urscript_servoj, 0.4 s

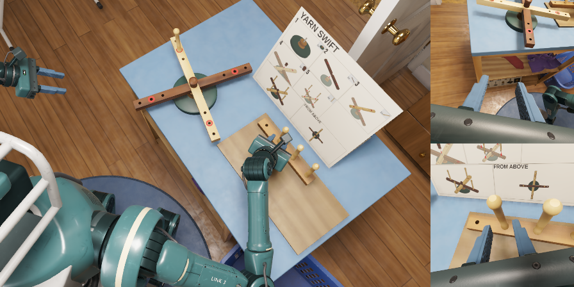R joints -12 57 17 119 -146 68 37, 462 -478 96, 69 -25 -68, -33 -94 0, 34. L joints 25 63 -17 119 -88 66 -26, 447 218 157, 37 -65 -67, -87 -49 -1, 45. Torso joints 308. Base. Camera 68 -382 1074, 32 9 -94, 27 -96 0
servoj([-0.2096, 0.9988, 0.2905, 2.0778, -2.5409, 1.1874, 0.6499]) # right
rq_move(177) # right
servoj([0.4311, 1.1057, -0.2984, 2.0816, -1.5299, 1.1436, -0.4462]) # left
rq_move(150) # left
set_torso([0.308])
set_base([0.000, 0.000, 0.0000])

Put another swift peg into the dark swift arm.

servoj([-0.0591, 1.0035, 0.1396, 1.9405, -2.5544, 1.1311, 0.6300]) # right
set_base([0.000, 0.000, -0.0001])
